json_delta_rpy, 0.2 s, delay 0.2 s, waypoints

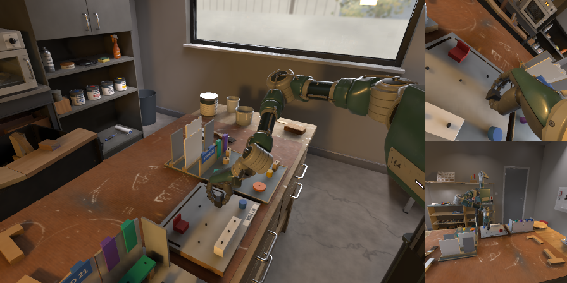R 495 -205 63, 1 -1 -100, 88 -48 2, 21, tips 14 29 124, 24 65 125, 6 66 124, -10 42 56, -22 42 51. Base. Camera 536 458 656, -2 -87 -49, -100 1 2

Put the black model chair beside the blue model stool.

{"arm": {"position": {"x": 0.0, "y": 0.0, "z": -2.0}, "rotation": {"roll": 0.1, "pitch": -0.1, "yaw": 0.1}, "grip": 0.08, "thumb": {"thumb_x": 0.8, "thumb_y": 12.1, "thumb_z": -3.1}, "index": {"index_x": -1.4, "index_y": -6.0, "index_z": -2.1}, "middle": {"middle_x": 0.5, "middle_y": -4.8, "middle_z": -1.6}, "ring": {"ring_x": 0.5, "ring_y": -1.2, "ring_z": 1.1}, "little": {"little_x": 0.6, "little_y": -1.0, "little_z": 0.7}}, "base": {"forward": -0.6, "left": 0.4, "turn_left": 0.0}}
